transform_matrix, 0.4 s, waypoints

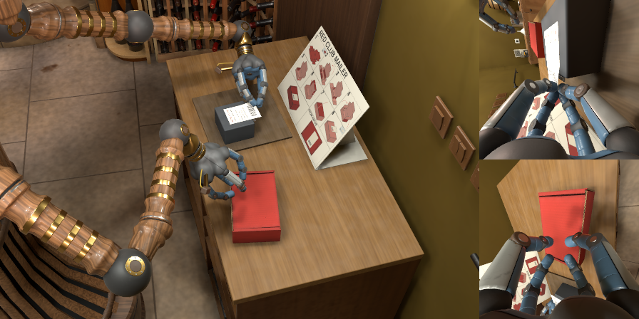R 690 -9 947, 58 -1 -82, -57 72 -41, 39, tips 0 -29 178, 29 0 179, 0 29 179, -30 0 179. L 779 400 887, 16 -89 -42, -75 17 -64, 0, tips 0 8 179, 16 -1 178, 2 -10 178, -11 -2 180. Base. Camera 662 -1065 2329, 3 64 -77, 100 -4 0
right matrix: -0.591 -0.566 0.575 0.690 -0.697 0.717 -0.012 -0.009 -0.405 -0.408 -0.818 0.947; gripper: 0.039; thumb: 0.000 -0.029 0.178; index: 0.029 0.000 0.179; middle: 0.000 0.029 0.179; ring: -0.030 0.000 0.179
left matrix: -0.645 -0.748 0.157 0.779 -0.415 0.169 -0.894 0.400 0.642 -0.641 -0.419 0.887; gripper: 0.000; thumb: 0.000 0.008 0.179; index: 0.016 -0.001 0.178; middle: 0.002 -0.010 0.178; ring: -0.011 -0.002 0.180
base: 0.000 0.000 0.000

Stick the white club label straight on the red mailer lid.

right matrix: -0.591 -0.566 0.575 0.690 -0.697 0.717 -0.012 -0.010 -0.406 -0.408 -0.818 0.948; gripper: 0.040; thumb: 0.000 -0.030 0.179; index: 0.030 0.000 0.179; middle: 0.000 0.030 0.179
left matrix: -0.645 -0.748 0.158 0.780 -0.416 0.170 -0.893 0.400 0.641 -0.642 -0.421 0.886; thumb: 0.000 -0.005 0.171; index: -0.001 0.000 0.169; middle: 0.000 0.007 0.168; ring: 0.011 0.000 0.167
